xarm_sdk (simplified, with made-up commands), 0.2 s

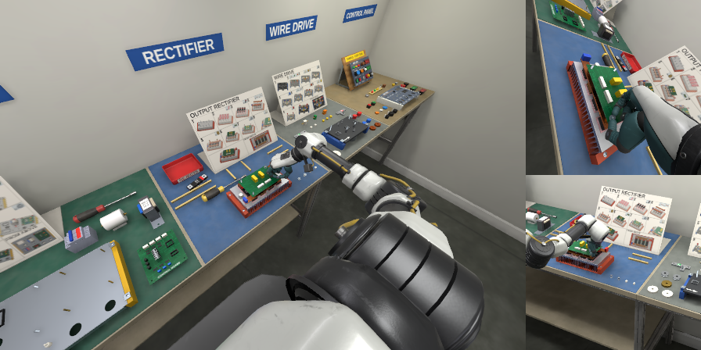R 428 -441 81, 6 6 -100, 71 70 9, 2, tips 17 34 106, 18 57 109, 7 44 69, -10 41 62, -22 40 56. Base. Head -39 48. Camera 52 -56 698, 52 -42 -75, -63 -77 0
arm.set_servo_cartesian([427.8, -441.3, 80.6, 174.8, 0.0, 134.4])
arm.set_gripper_position(13)
arm.move_thumb(17.1, 33.9, 106.2)
arm.move_index(18.5, 57.2, 108.8)
arm.move_middle(6.5, 43.7, 69.0)
arm.move_ring(-9.6, 41.4, 61.5)
arm.move_little(-21.6, 39.9, 55.8)
base.move(0.0, 0.0, 0.0)
head.move(-39.3, 48.0)

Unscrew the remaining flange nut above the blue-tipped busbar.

arm.set_servo_cartesian([427.9, -441.0, 80.1, 174.8, 0.0, 134.3])
arm.set_gripper_position(69)
arm.move_thumb(17.1, 29.9, 106.2)
arm.move_index(18.4, 61.7, 108.6)
arm.move_middle(6.5, 43.7, 68.8)
arm.move_little(-20.6, 40.5, 55.7)
base.move(-0.1, 0.0, 0.0)
